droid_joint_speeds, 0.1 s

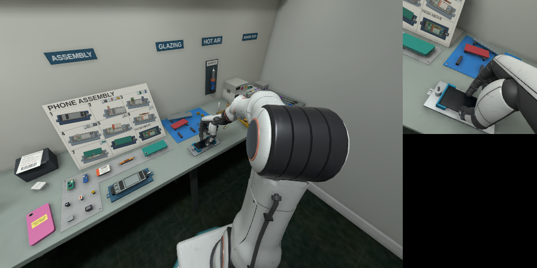R joints 24 5 113 31 60 -79, 572 -52 37, -9 27 -96, 95 30 0, 14, tips 21 40 176, 22 89 178, 9 62 98, -14 58 87, -31 57 78. Torso joints 329. Camera 22 131 581, 73 -22 -65, -29 -96 0

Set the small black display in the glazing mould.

[0.00, 0.00, 0.00, 0.00, 0.00, 0.00, 0.85, 0.000, 0.000, 0.000, 0.000, 0.013, -0.004, -0.005, -0.004, 0.015, 0.001, -0.001, 0.016, -0.003, 0.007, 0.011, 0.000]
